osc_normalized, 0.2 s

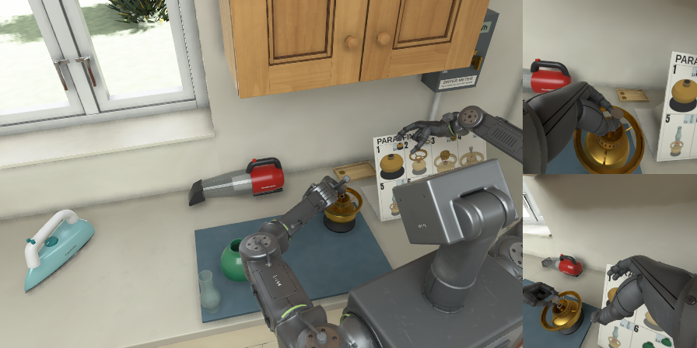R 570 -414 306, 12 69 -71, 98 -18 -1, 67, tips 12 0 104, 20 79 106, 5 79 105, -8 34 55, -18 33 50. L 609 -210 170, -1 -76 -66, -100 1 0, 3, tips 13 -29 104, 14 -52 106, 6 -38 53, -8 -36 47, -18 -35 43. Base. Camera -164 398 1030, 71 -30 -63, -42 -90 -5

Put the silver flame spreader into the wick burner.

[0.000, 0.000, 0.000, 0.000, 0.000, 0.000, -0.66, 0.000, 0.000, 0.000, 0.000, 0.000, 0.000, 0.000, 0.000, 0.000, 0.000, 0.000, 0.000, 0.000, 0.000, 0.000, 0.001, 0.009, -0.028, -0.009, 0.018, 0.001, 1.00, 0.000, 0.000, 0.000, 0.000, 0.000, 0.000, 0.000, 0.000, 0.000, 0.000, 0.000, 0.000, 0.000, 0.000, 0.000, 0.000, 0.000, 0.000]
